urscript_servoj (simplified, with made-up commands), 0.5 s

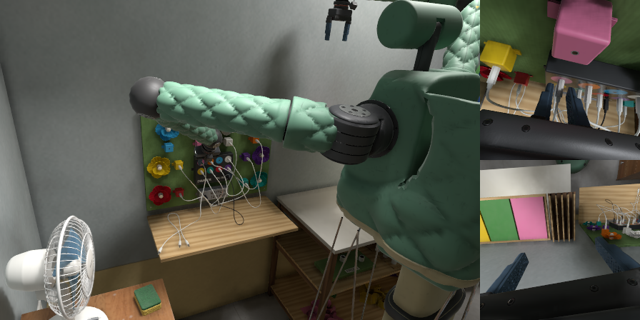R joints -18 135 40 101 -46 93 -144, 660 -337 883, 0 0 -100, 0 100 0, 110. L joints 99 46 -126 105 45 -42 -103, 865 240 293, 60 -10 -79, -16 -99 0, 22. Torso joints 901. Base. Camera -402 910 906, 76 -53 -38, -56 -83 5
right: servoj([-0.3196, 2.3625, 0.6991, 1.7612, -0.7994, 1.6217, -2.5181])
right: rq_move(0)
left: servoj([1.7296, 0.7999, -2.1906, 1.8406, 0.7853, -0.7358, -1.7993])
left: rq_move(205)
set_torso([0.901])
set_base([0.000, 0.000, 0.0000])

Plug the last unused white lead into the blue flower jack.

right: servoj([-0.3226, 2.3640, 0.6992, 1.7587, -0.7995, 1.6211, -2.5194])
left: servoj([1.7344, 0.8167, -2.1904, 1.8690, 0.7753, -0.7488, -1.7915])
left: rq_move(203)
set_base([0.000, 0.000, 0.0003])
